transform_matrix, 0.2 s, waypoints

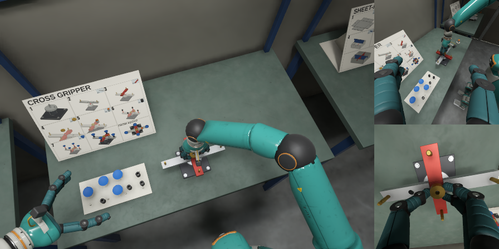R 507 -2 99, 2 1 -100, 12 99 1, 21, tips 0 -19 146, 12 20 146, -12 17 146. L 388 338 403, 45 -75 -48, -86 -51 -2, 126, tips 0 75 145, 12 -74 147, -12 -74 147. Base. Camera 198 133 1108, 39 -13 -91, -30 -95 1
right matrix: -0.992 0.124 0.016 0.507 0.124 0.992 0.007 -0.002 -0.015 0.009 -1.000 0.099; gripper: 0.021; thumb: 0.000 -0.019 0.146; index: 0.012 0.020 0.146; middle: -0.012 0.017 0.146
left matrix: 0.233 -0.860 0.454 0.388 -0.422 -0.510 -0.749 0.338 0.876 -0.017 -0.482 0.403; gripper: 0.126; thumb: 0.000 0.075 0.145; index: 0.012 -0.074 0.147; middle: -0.012 -0.074 0.147
base: 0.000 0.000 0.000

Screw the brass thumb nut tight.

right matrix: -0.986 -0.165 0.013 0.506 -0.165 0.986 0.011 -0.001 -0.014 0.009 -1.000 0.099; gripper: 0.024; thumb: 0.000 -0.022 0.146; index: 0.012 0.023 0.146; middle: -0.012 0.020 0.146
left matrix: 0.233 -0.860 0.455 0.388 -0.422 -0.510 -0.749 0.338 0.876 -0.017 -0.482 0.403
